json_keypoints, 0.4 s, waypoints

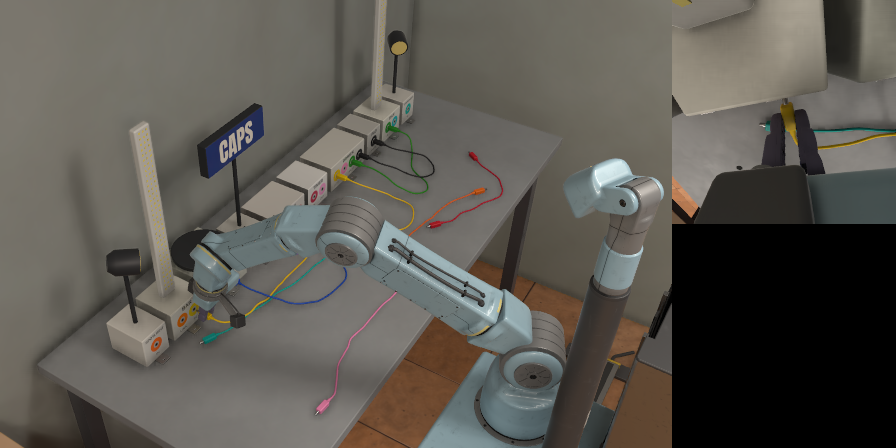R 702 172 49, 26 1 -96, 2 -100 0, 12. Base. Camera -172 1022 1286, 42 -65 -64, -84 -55 1
{"arm": {"points": [670.4, 171.3, 164.7, 701.7, 188.1, 49.0, 702.4, 156.5, 48.9]}, "base": [0.0, 0.0, 0.000]}

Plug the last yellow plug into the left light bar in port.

{"arm": {"points": [677.7, 171.6, 164.7, 709.0, 182.5, 48.9, 709.4, 162.5, 48.9]}, "base": [0.0, -0.2, 0.000]}
